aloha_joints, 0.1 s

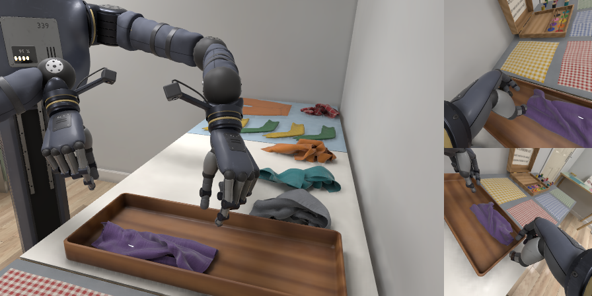R joints 51 19 -72 121 15 -112 110, 461 -14 118, 15 23 -96, 86 -50 1, 17, tips 15 24 124, 15 69 125, 6 43 74, -10 41 66, -22 39 60. L joints 77 28 -86 68 74 -47 36, 693 98 114, -9 -25 -96, -98 21 4, 23, tips 15 -21 124, 15 -73 126, 6 -43 75, -10 -40 66, -21 -39 59. Torso joints 659. Base. Camera 1056 -220 401, -69 64 -34, 67 74 4
[1.351, 0.496, -1.492, 1.190, 1.295, -0.828, 0.629, 0.23, 0.015, -0.021, 0.124, 0.015, -0.073, 0.126, 0.006, -0.043, 0.075, -0.010, -0.040, 0.066, -0.021, -0.039, 0.059, 0.890, 0.330, -1.264, 2.115, 0.262, -1.960, 1.916, 0.18, 0.015, 0.024, 0.124, 0.015, 0.069, 0.125, 0.006, 0.043, 0.074, -0.010, 0.041, 0.066, -0.022, 0.039, 0.060, 0.659, 0.000, 0.000, 0.000]

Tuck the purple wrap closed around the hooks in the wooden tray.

[1.365, 0.456, -1.541, 1.234, 1.095, -0.876, 0.954, 0.26, 0.015, -0.019, 0.124, 0.015, -0.074, 0.126, 0.006, -0.043, 0.075, -0.010, -0.040, 0.066, -0.021, -0.039, 0.060, 0.889, 0.330, -1.264, 2.115, 0.262, -1.960, 1.916, 0.17, 0.015, 0.024, 0.124, 0.015, 0.070, 0.125, 0.006, 0.043, 0.075, -0.010, 0.041, 0.066, -0.021, 0.039, 0.059, 0.659, 0.000, 0.000, 0.000]
